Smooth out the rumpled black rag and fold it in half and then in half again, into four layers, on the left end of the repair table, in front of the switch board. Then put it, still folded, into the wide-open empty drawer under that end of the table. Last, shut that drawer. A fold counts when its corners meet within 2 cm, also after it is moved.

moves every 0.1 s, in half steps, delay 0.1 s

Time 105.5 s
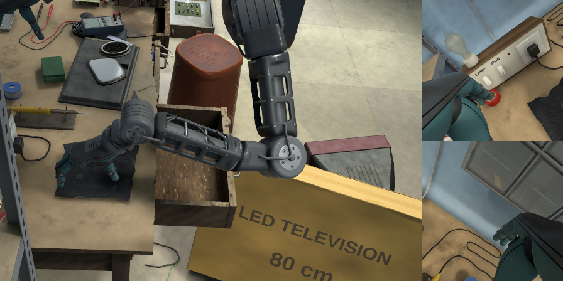C545 R402725555500600500400500495096t515488623i521606624m504606625r487607622e465654637 L462750459500600500600500506096t515512623i521394624m504394625r487393622e571729468

hold
B500505500
B500518500
B500535499
B501548499
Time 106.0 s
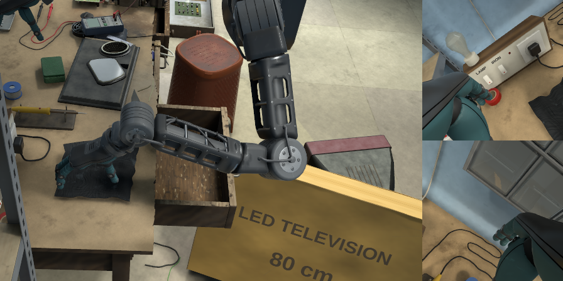C545 R402725552500600500400500495096t515488623i521606624m504606625r487607622e465654634 L462750456500600501600500506096t515512623i521394624m504394625r487393622e571729465

B501553499
B500549499
B500538499
B500520500
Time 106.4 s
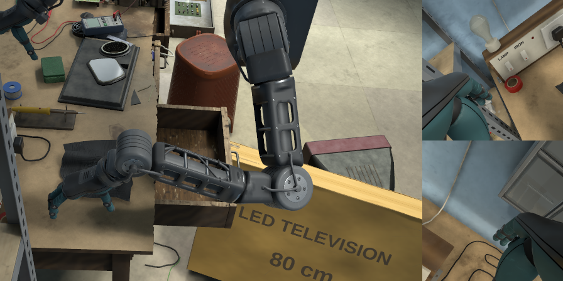C545 R403725530500600500400500495096t515488623i521606624m504606625r487607622e466654615 L463749434500600500600500506096t515512623i521394624m504394625r487393622e572729446

hold
hold
hold
hold
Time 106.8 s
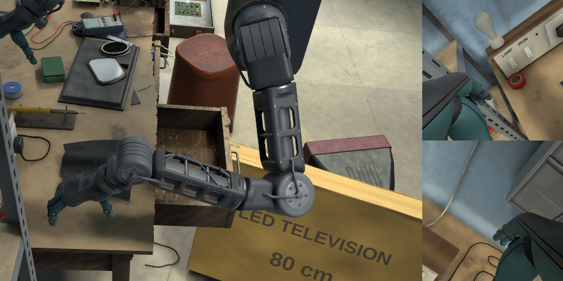C545 R403725529500600500400500495096t515488623i521606624m504606625r487607622e467654610 L463750432500600501600500506096t515512623i521394624m504394625r487393622e572729440

hold
hold
hold
hold
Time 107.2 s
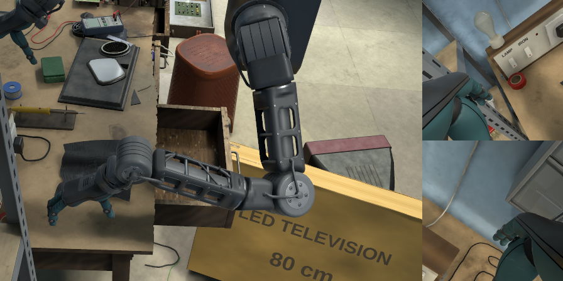C545 R403725528500600500400500495096t515488623i521606624m504606625r487607622e467654610 L463750432500600500600500506096t515512623i521394624m504394625r487393622e572729441

hold
R518514499 L499506512
R538530497500498500500 L500514528
R560548496500496500500 L499522544500502500500
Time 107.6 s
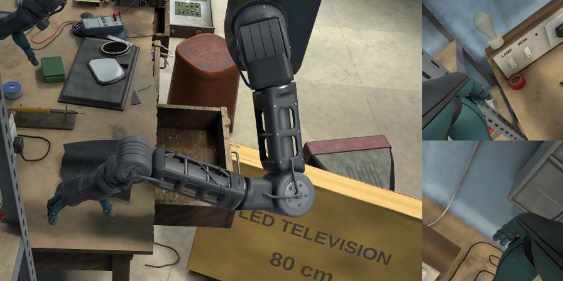C545 R405727528500600500400500495096t515488623i521606624m504606625r487607622e467654610 L463750433500600500600500506096t515512623i521394624m504394625r487393622e572729441

R572558493500494500500 L500526554
R578564492500494500500 L498530558500502500500
R580564492500494500500 L498530558500502500500
R582564492500494500500 L498530558500502500500
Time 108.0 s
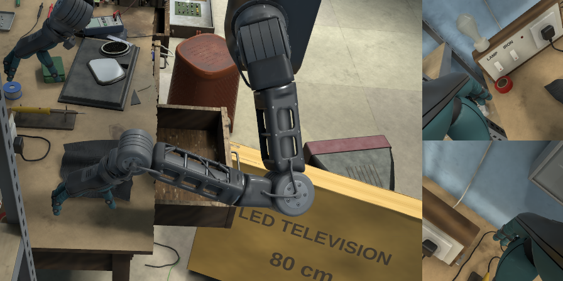C545 R420738526500600500400500491096t515488623i521606624m504606625r487607622e466656612 L463756444500600500600500505096t515512623i521394624m504394625r487393622e573731444

R582566492500494500500 L498530558500504500500
R582566492500494500500e494544498 L498530558
R582566492500494498500e494554496 L496530560
R582564492500494498500e497546486 L496530560500502500500
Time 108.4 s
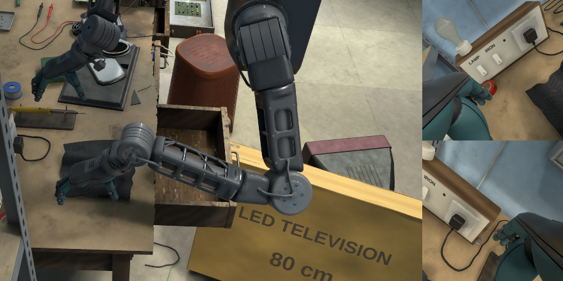C545 R436751525500600500401500487096t515488623i521606624m504606625r487607622e465661611 L462762456500600500600500503096t515512623i521394624m504394625r487393622e574734447

R580564492500494500500e500536478 L498530560
R580564492500494500500e500544478 L498528556500502502500
R578564492e503566484 L498528556500502502500
R566552495500496500500e503564492 L498524548e498514522
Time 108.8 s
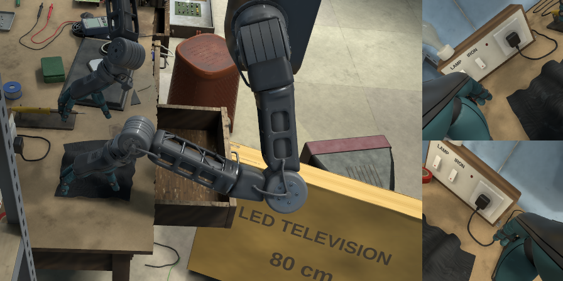C545 R452764523500600500402500483096t515488623i521606624m504606625r487607622e465670607 L462768468500600500600500502096t515512623i521394624m504394625r487393622e573738452

R550540496500496500500e504556496 L499520536500502500500e495516516
R526522498e502532502 L499510520
R510506497
hold
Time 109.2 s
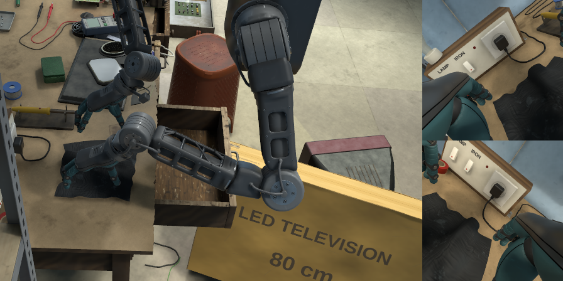C545 R461771522500600500402500481096t515488623i521606624m504606625r487607622e466681606 L462771474500600500600500501096t515512623i521394624m504394625r487393622e573740456

hold
R500522498500500502500e504528500 L500522506
R500544496e508554501 L501544510500500502500
R504560498500500502500e512568503 L501558512
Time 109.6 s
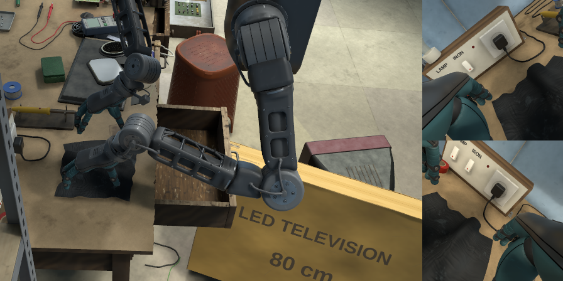C545 R461774522499600500402499481096t515488623i521606624m504606625r487607622e466683606 L461774475500600500600500500096t515512623i521394624m504394625r487393622e573740456

R502556498e515566507 L501558510500500504500
R500546498e514552505 L500546506
R498534498500500502500 L500534504
R500526500 L500524500
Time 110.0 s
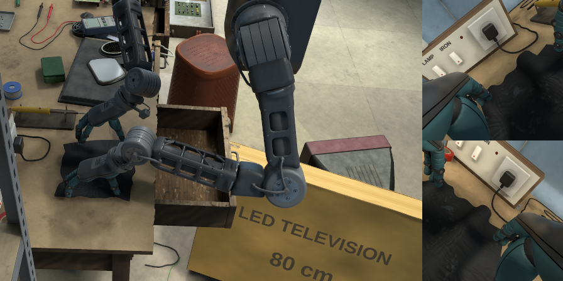C545 R461784521499600500402499481096t515488623i521606624m504606625r487607622e469695607 L462784477498600500600502500096t515512623i521394624m504394625r487393622e576741460

R500520500 L498520498
R502516502 L500514500
hold
R506514504t502503501 Lt499496501
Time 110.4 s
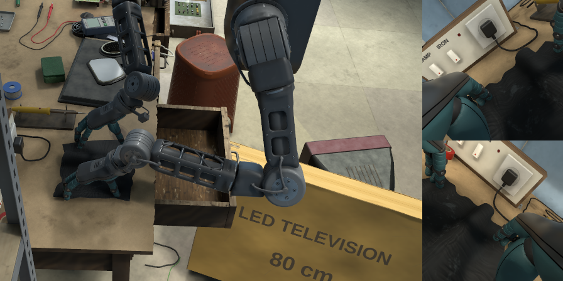C545 R461786521498600500402498481096t514485622i521606624m504606625r487607622e470697606 L461786477497600500600503501096t516516622i521394624m504394625r487393622e576741461

Rt502504502 Lt499495502
R506512506 L506512500
R505508510500502500500t503505502 L506508496t499494502
R503506518500504500500t503505502m501500501 L507506489500498498500t499493502
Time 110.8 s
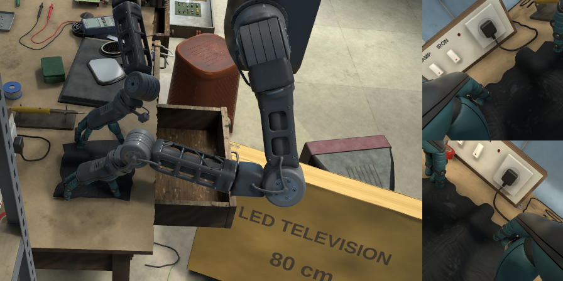C545 R461786521498600500402498481096t514486622i521606624m504607625r487607622e469697606 L461786477497600500600503501096t516516622i521394624m504394625r487393622e576741461

R502504524500506500500 L507504483500496498500t499493502
R502506528500508500500 L504506478500496500500t498494502
R502506528500510502500t499504501 L504506478500496500500
R500506528500512502500t498503501 L504506478500494500500m499501501
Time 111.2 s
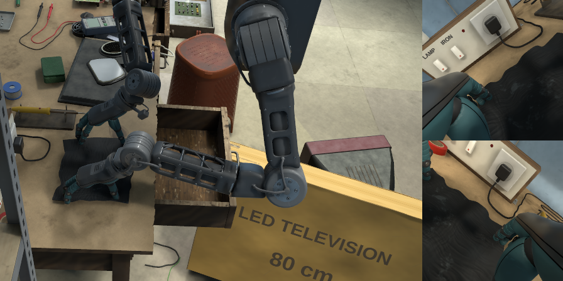C545 R461786525498600500401498486096t518488623i521606624m505608625r487607622e469697609 L461786474498600500600502503096t516512623i521394624m504393625r487393622e576741460

R500506530500510500500t497503501m499498500 L506506477500494500500
R500506530500510500500t496503501 L504506480500494500500
R502506522t495502500 L505506486t497497501
Rt494502500
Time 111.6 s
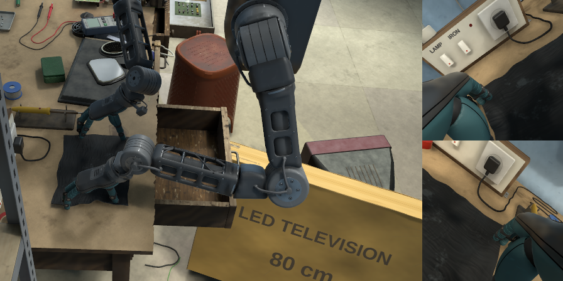C545 R461786529498600499400498493096t520489624i521606624m504606625r487607622e469697612 L462786470498600500600502507096t518511624i521394624m505393626r487393622e577740459

Rt492501500 L504506494t494498500
Rt491501500m500501500 Lm499502500
R502504506t493509501i500495501m500494500r500494500 L504504496t495491501i500505501m499507500r500506500
R500488506t495514501i500488501m500488500r500488500 L504490498t497486501i500512501m499512500r500512500
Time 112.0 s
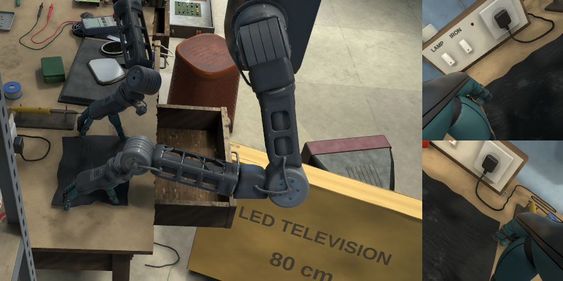C545 R461786530499600499400498494096t519489624i521606624m504606625r487607622e469697612 L462786470498600500600502507096t518511624i521394624m504394626r487393622e577740459

R503468508502500500500t496512501i500486501r500488500 L504468496i500514501m500512500r500512500
R507442512502500498500t498511500i500488500m500488500r500488500 L507442491500500498500i500512500m500511500r500512500
R515426517t500509500i500489500m500488500r500488500 L517426485i500511500m500511500r500512500
R524422526t500510500i500489500m500488500r500488500 L530422476i500511500m500512500r500512500
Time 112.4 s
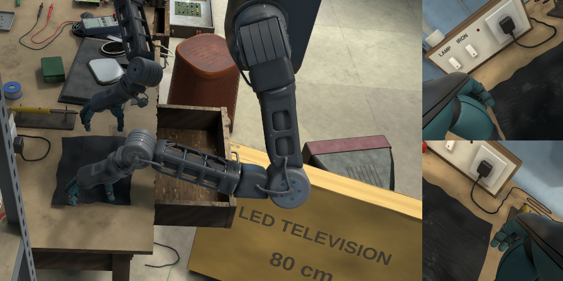C545 R462777532500600500400500494071t515504625i521589626m504591625r488591622e467694614 L463778468499600500600501507071t515495626i521411626m504408626r488408622e577739457

R532428532t500511500i500489500m500488500r500488500 L536428473t500498498i500511500m500512500r500512500
R530442530t500509500i500489500m500488500r500488500e494474533 L532442476t500493499i500511500m500512500r500512500
R520456523t500509500i500493500m500489500r500490500 L523456482500502498500t500490500i500507500m500511500r500511500
R509478513t500508500i500494500m500495500r500495500 L513476489t500489500i500506500m500506500r500505500
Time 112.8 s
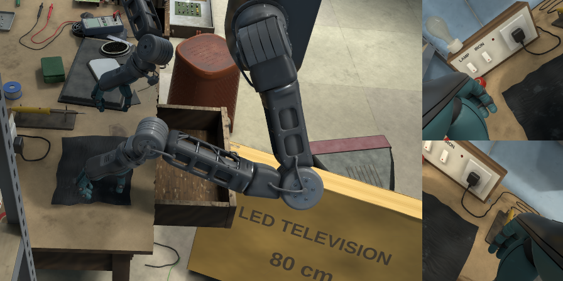C545 R467764537499600500400499493044t515516625i521576626m504576626r488576622e466686621 L470764463499600500600501507052t515491624i521424626m504423626r488424622e581735453

R502492504t500504499i500495499m500498499r500497500 Lt500489500i500504500m500504500r500503500
Rt501517496i500487497m500494498 Lt500496499i500504499m500503499
Rt500505499i500497500m500498500 Lt501485497i500511497m500506498
R496502498t501512497i500495499m500496499 L496502502t500498500i500501500m500501500
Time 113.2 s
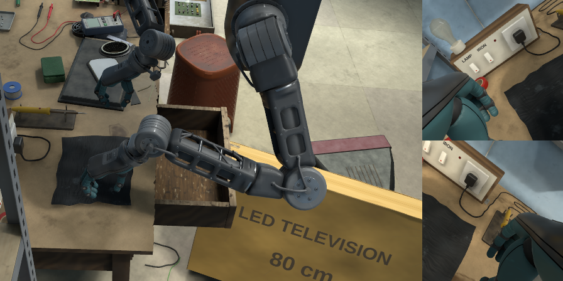C545 R468762539500600500400500493024t515528623i521566624m504569624r488572622e465685622 L471762462500600500600500507036t515481624i521430625m504430625r488428622e582733451

R481508487t500493502i500506502m500502501 L478510506t501488498i500505499m500503499
R458518473i500505501 L457518509t500503502i500494502m500497501
R433528457i500505501 L433528513t500502501i500496501
R416534446 L417534518
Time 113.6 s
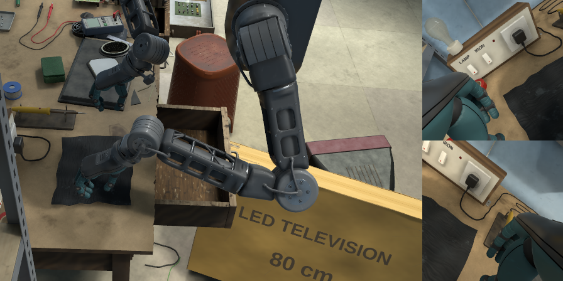C545 R463765535500600500400500493030t515525624i521570626m504570625r488572622e465685621 L465765464500600500600500507027t515474624i521432625m504431625r488428622e578735451

R409540443m500501500 L409540521
R412544444500502500500 L409542521
R422552454 L421552516
R437558467 L437558511500502502500
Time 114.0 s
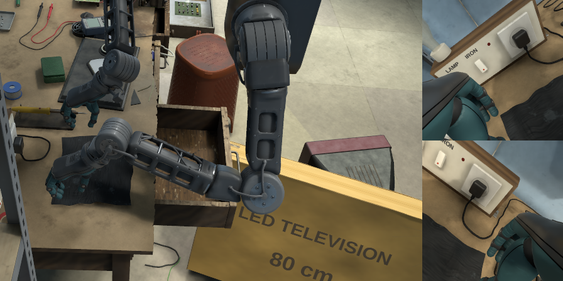C545 R445773524500600501400500494032t515523625i521571625m504571625r488572622e467689611 L447773468500600500600500507032t515477624i521430626m504429625r488428622e561740452

R463558483e517548481 L462556505
R484548495e514544495 L484546503
R496538500e512536501 L498536500
R498526500e510526501 L500526500
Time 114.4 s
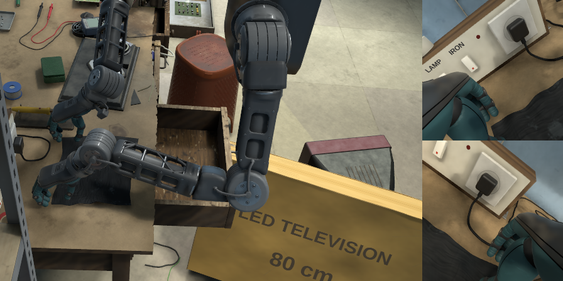C545 R438783521500600501400500494032t515523625i521571625m504571625r488572622e469697605 L440784469500600500600500506032t515477624i521429626m504429625r488428622e553743456

R500516500 L500516498
hold
hold
hold
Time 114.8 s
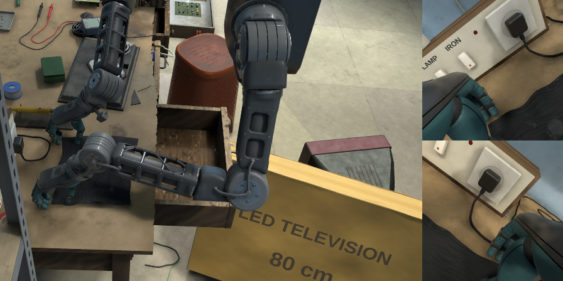C545 R438785520500600500400500494033t514522625i521571625m504571625r488572622e471700606 L440786469500600500600500506034t515478624i521429626m504429625r488428622e554743456

R504506502t501506500i500495500m500495500r500495500 L506506502t500494500i500506500m500505500r500505500
R506506504 L508506501
R508506503i500495500m500495500r500495500 L510506501i500506500m500505500r500505500
R508506503t501506500i500494500m500495500r500495500 L508508499t500494500i500506500m500505500r500505500
R508506503t501505500i500495500m500495500r500495500 L508508501t500495500i500506500m500505500r500505500
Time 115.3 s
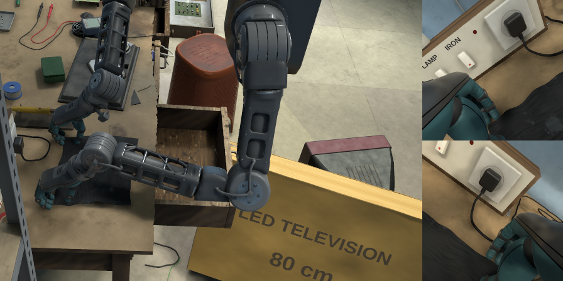C545 R439785520500600500400500494024t514526625i521566625m504566625r488566622e471700606 L441786469500600500600500506024t515474625i521436626m504434625r488434622e554743456

R508506503t501505500i500494500m500495500r500495500 L510508501t500495500i500506500m500505500r500505500
R508506503t501506500i500494500m500495500r500495500 L510508501t500494500i500507500m500505500r500505500
R508506503t501506500i500494500m500495500r500495500 L510508499t500495500i500507500m500505500r500505500
R508506503t501506500i500494500m500495500r500494500 L510508499t500494500i500507500m500505500r500505500
